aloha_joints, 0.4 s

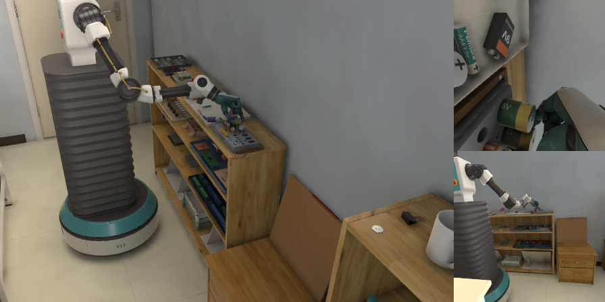R joints 15 35 76 -6 -44 -18, 517 -610 928, 8 -78 -62, 99 13 -3, 15, tips 15 27 124, 15 68 125, 7 45 63, -10 42 56, -22 42 51. Torso joints 405. Base. Camera -223 -2069 1723, 37 78 -50, 91 -42 3
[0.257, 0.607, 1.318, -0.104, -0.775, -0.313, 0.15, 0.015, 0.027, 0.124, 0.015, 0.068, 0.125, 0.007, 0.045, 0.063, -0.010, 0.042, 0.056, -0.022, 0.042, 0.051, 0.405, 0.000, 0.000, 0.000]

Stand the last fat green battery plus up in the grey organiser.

[0.256, 0.608, 1.318, -0.102, -0.775, -0.313, 0.19, 0.015, 0.024, 0.124, 0.014, 0.072, 0.126, 0.007, 0.045, 0.063, -0.010, 0.041, 0.056, -0.021, 0.041, 0.051, 0.405, 0.000, 0.000, 0.000]
